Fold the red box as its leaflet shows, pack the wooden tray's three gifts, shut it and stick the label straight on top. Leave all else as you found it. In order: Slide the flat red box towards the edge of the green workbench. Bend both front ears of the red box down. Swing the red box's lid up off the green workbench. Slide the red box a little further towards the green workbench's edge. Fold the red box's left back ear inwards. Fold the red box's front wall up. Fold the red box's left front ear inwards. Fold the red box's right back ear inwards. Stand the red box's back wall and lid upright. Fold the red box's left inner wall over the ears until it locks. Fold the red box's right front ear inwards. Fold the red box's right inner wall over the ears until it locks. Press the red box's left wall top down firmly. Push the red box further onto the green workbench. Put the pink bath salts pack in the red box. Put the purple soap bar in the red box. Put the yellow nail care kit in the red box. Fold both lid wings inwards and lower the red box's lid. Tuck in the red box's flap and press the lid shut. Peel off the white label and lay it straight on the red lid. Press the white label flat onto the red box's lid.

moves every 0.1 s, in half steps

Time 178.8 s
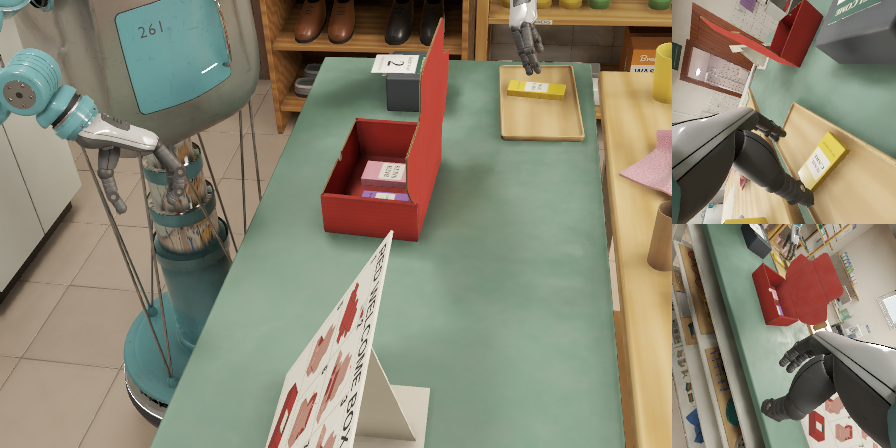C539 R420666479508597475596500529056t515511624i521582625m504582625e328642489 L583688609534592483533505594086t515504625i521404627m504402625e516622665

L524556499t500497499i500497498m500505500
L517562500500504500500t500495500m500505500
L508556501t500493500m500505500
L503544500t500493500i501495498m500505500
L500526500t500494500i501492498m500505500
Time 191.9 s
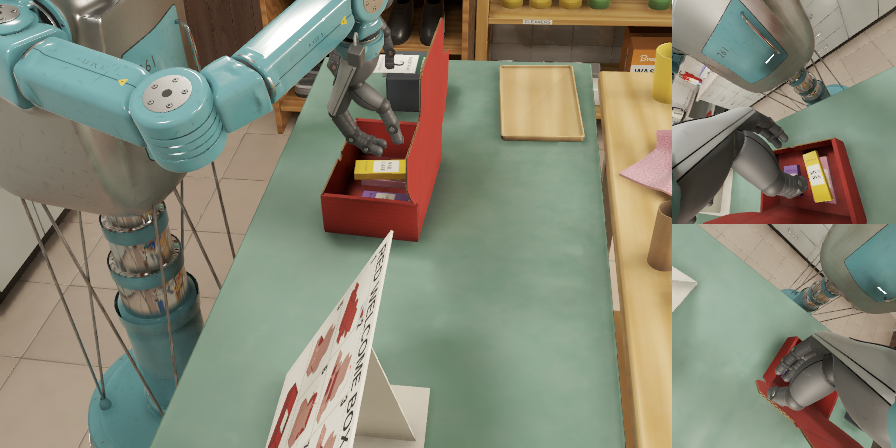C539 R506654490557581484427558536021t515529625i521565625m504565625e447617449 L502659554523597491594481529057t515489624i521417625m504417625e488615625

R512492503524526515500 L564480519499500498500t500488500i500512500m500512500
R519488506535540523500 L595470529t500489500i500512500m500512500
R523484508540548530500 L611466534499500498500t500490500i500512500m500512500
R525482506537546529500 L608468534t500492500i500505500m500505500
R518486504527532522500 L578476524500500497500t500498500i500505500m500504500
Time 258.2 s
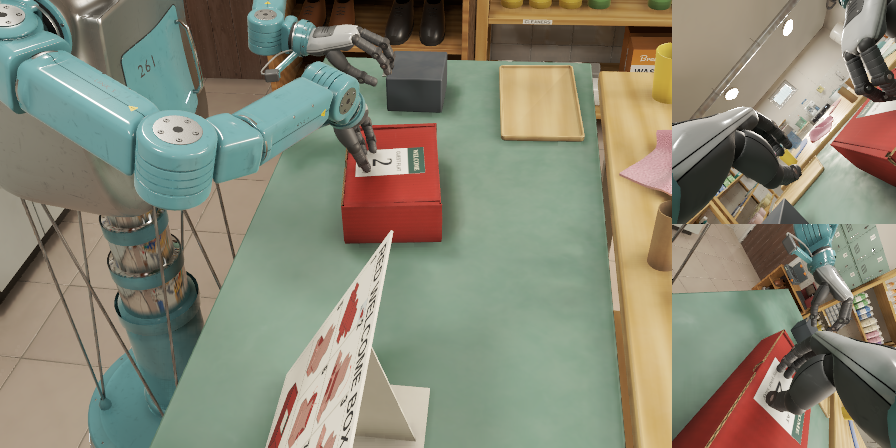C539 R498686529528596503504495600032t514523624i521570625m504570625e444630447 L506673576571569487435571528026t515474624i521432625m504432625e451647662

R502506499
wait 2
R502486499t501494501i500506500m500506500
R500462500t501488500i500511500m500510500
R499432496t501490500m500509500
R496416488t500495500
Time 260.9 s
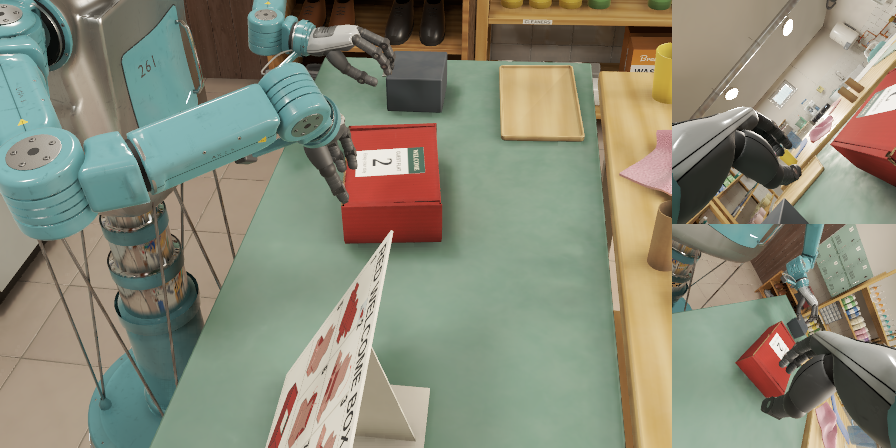C539 R491661478528596504504495600053t515513625i521580625m504580625e416618422 L506673576571569487435571528026t515474624i521432625m504432625e451647662

done
